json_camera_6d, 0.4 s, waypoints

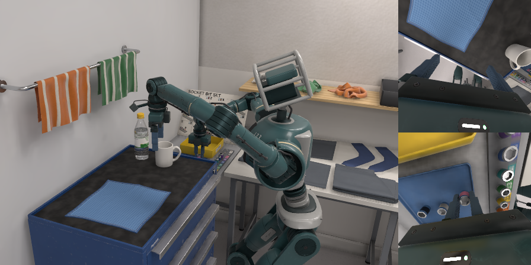R 0 126 2155, -3 93 37, 93 16 -33, 23. L -152 31 1490, -2 93 37, 7 -37 93, 110. Base. Camera 973, 2 -93 -37
{"right": {"position": [0.000, 0.126, 2.155], "rotation": [0.366, -0.338, 0.867, 0.930, 0.158, -0.331], "gripper": 0.023}, "left": {"position": [-0.152, 0.031, 1.490], "rotation": [-0.997, -0.047, 0.059, 0.073, -0.371, 0.926], "gripper": 0.110}, "base": [0.000, 0.000, 0.000]}

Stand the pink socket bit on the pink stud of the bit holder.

{"right": {"position": [0.031, 0.076, 2.152], "rotation": [0.361, -0.337, 0.870, 0.933, 0.149, -0.329], "gripper": 0.000}, "left": {"position": [-0.152, 0.031, 1.490], "rotation": [-0.997, -0.048, 0.059, 0.073, -0.371, 0.926], "gripper": 0.110}, "base": [0.000, 0.000, 0.000]}
